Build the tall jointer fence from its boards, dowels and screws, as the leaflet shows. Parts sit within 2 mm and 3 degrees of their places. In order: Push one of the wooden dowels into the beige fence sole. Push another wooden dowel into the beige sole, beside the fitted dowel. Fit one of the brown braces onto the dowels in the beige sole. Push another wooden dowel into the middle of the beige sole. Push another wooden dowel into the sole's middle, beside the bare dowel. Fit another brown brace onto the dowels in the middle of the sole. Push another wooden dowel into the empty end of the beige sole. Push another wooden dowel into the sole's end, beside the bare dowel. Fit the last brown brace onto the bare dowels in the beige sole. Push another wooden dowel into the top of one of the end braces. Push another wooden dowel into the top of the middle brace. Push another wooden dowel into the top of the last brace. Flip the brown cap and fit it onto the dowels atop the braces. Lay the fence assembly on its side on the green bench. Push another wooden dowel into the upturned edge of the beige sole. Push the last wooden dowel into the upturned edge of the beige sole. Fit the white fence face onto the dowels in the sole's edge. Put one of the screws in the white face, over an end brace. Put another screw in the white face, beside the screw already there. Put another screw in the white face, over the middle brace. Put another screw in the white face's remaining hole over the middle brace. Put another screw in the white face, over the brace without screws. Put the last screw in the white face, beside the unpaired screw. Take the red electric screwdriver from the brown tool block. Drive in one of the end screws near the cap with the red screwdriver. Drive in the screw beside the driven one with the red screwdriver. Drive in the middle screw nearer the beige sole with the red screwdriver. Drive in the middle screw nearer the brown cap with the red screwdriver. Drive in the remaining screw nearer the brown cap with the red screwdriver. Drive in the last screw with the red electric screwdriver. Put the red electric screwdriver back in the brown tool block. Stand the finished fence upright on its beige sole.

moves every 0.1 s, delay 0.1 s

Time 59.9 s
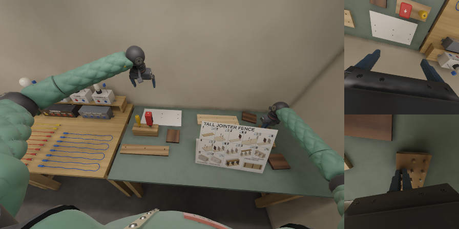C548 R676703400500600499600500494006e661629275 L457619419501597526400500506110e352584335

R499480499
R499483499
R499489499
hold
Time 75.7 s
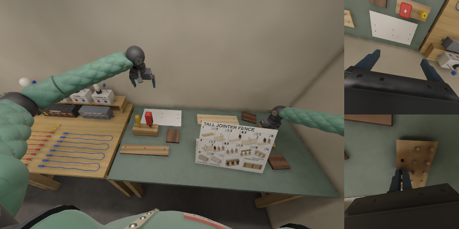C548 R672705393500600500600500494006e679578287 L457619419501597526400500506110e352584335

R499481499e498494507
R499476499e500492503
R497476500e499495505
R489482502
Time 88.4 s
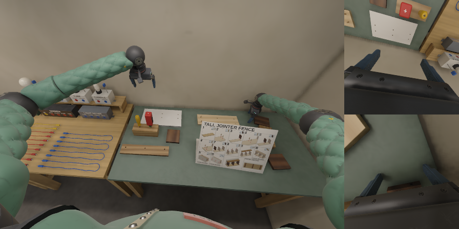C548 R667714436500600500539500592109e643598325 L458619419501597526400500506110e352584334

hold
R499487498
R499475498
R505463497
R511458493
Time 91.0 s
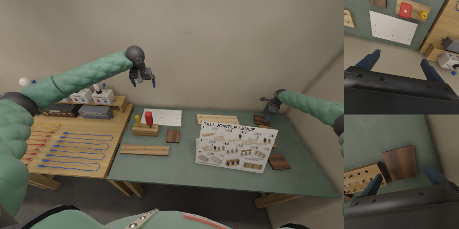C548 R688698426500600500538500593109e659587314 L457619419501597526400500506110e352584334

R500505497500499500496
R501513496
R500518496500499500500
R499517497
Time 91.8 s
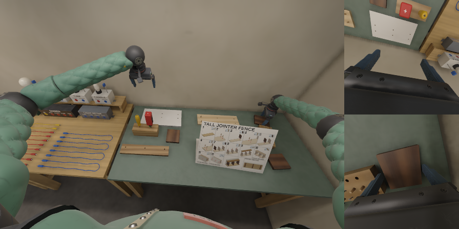C548 R689710425500600500536500593105e653595317 L457619419501597526400500506110e352584334

R497506497
R499500497
hold
hold
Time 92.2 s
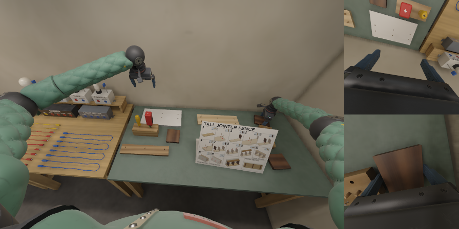C548 R689714425500600500536500593105e649599318 L457619419501597526400500506110e352584334

R498496498500500500460
R498496498500500500460
R497496497500500500460
R498496497500500499460
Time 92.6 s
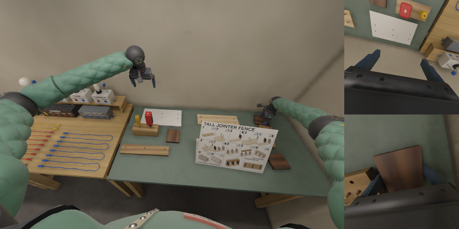C548 R689714425500600500536501593099e649599319 L457619419501597526400500506110e352584334

R498496497500500499490
R498496498500500500490
R498496498500500500490
hold
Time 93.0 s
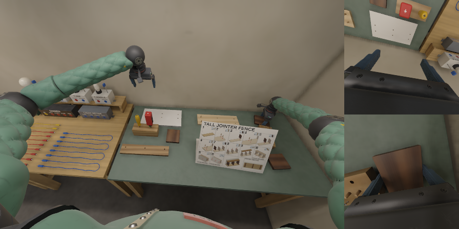C548 R689714426500600499536501593100e649599319 L457619419501597526400500506110e352584334

R498496497
hold
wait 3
R498485498 L507500496500499498496
R498474498e498490505 L517501493500498496488
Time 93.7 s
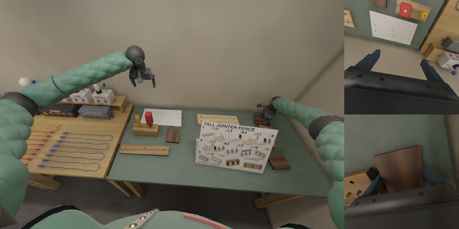C548 R689712425500600499536501593100e650598318 L459619418502597525400501506110e352584334

R494462497501499501500e511479499 L530503489499497494500
R484455494500497503500 L541504486499496491476
R465456489500492508500 L554506482499495488500
R445464484499488512500 L562507479499494487468
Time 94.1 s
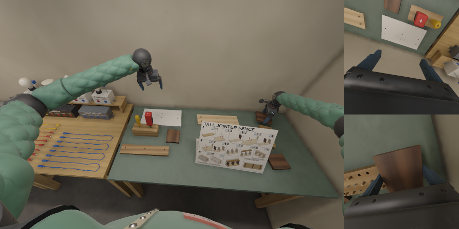C548 R685699424497600500533501594100e659588313 L472621414511596525401511501094e357588337

R436469481499487514500e513491487 L566509478498493486500
R434470480499486515500e509493490 L568508479498493485487
R434470480499486516500e506496493 L568508479499493484500
R432468480499486516500e504499494 L570508478499493484488
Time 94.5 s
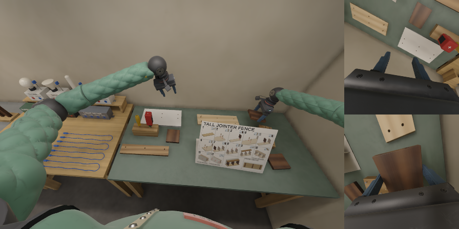C548 R659687417478598497514506599100e670581302 L500625406527593524405530491060e369598343

R433469480499486515500e501501498 L569508477499493485500
R433468479499486515500e499502501 L570507477499494485500
R433468479499486515500e497503504 L570507477499494485500
R433469479499486515500e495505506 L568507478498493485500
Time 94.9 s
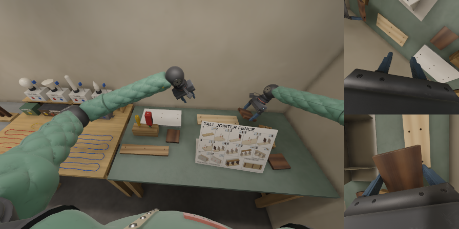C548 R629673408458590488490508599100e674577296 L533629396546585526417551480048e391615346

R433468479499485515500e493506509 L568507478498493484500
R436469479499486515500e492507510 L565507480499493485497
R437469480499487515500e491508512 L560508482499494487500
R442473482499488514500e490509512 L550509487499495489500
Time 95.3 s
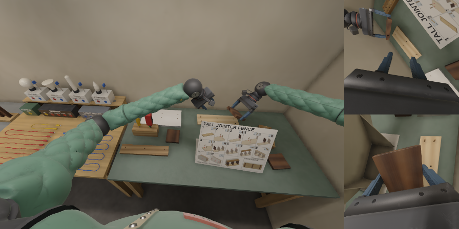C548 R605663400446581479472506596100e674578296 L558632389559576529430565472048e406626345

R451476485500489511500e489509514 L536512494500497493500
R460480487500491509500e490507513 L523512501
R473486491500494506500 L509507503
R482491494499497504500
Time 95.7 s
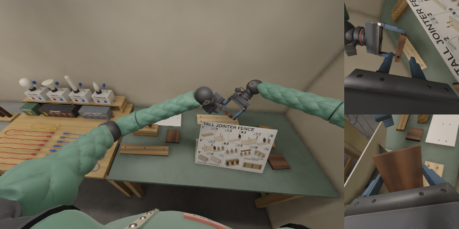C548 R587654395438573471458501591100e672579299 L572637388563571531436570469045e419634342

R491494496
R496496497500499501500
L499498498
hold
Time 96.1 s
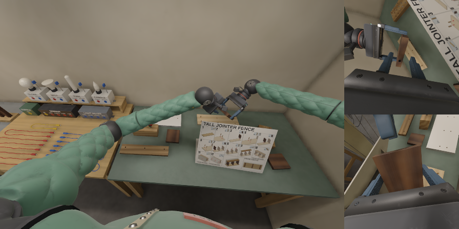C548 R584653394437571469456500590100e672580299 L573637388563571531436571469045e420634342

hold
hold
R499499499
R499500499 L499498499
hold
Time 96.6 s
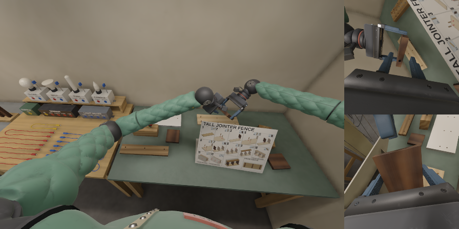C548 R584653394437571469456500590100e671580300 L573637388563571531436570469045e420634342

L499498499
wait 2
L504504502
L510512505
L517520508
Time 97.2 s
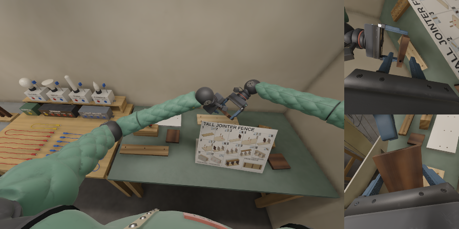C548 R584653394437571469456500590100e671580300 L575640389563571531436570469045e422635342

L521524510501499499500
L523526510e527509496
L522525510e527508496
R498497499 L518520508500500500500e524504498
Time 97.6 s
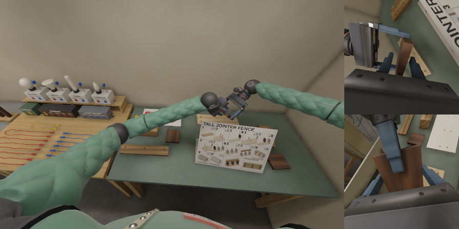C548 R584653394437571469456500590100e671580300 L583649393564570532437571469045e428637341

L512514506e519501499
L509510504
L507508503
hold
